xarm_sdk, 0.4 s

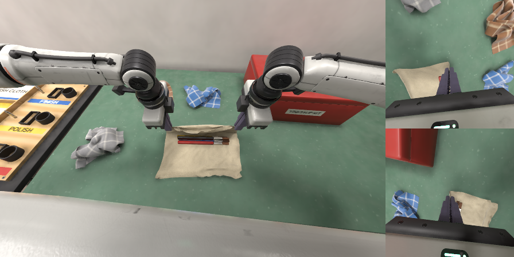R 453 -130 871, 20 3 -98, -98 -7 -20, 3. L 432 129 860, 19 -4 -98, 98 7 19, 3. Base. Head 6 54. Camera 142 7 1268, 58 6 -81, 10 -99 0
right.set_servo_cartesian([452.6, -129.6, 871.4, -168.3, 1.1, -85.8])
right.set_gripper_position(18)
left.set_servo_cartesian([431.5, 128.8, 860.4, 169.1, 2.9, 93.4])
left.set_gripper_position(20)
base.move(0.0, 0.0, 0.0)
head.move(5.8, 54.4)

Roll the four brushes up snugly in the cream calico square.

right.set_servo_cartesian([422.7, -131.0, 866.2, -163.4, 0.7, -85.7])
right.set_gripper_position(26)
left.set_servo_cartesian([405.0, 126.5, 856.3, 163.7, 3.3, 93.2])
left.set_gripper_position(39)
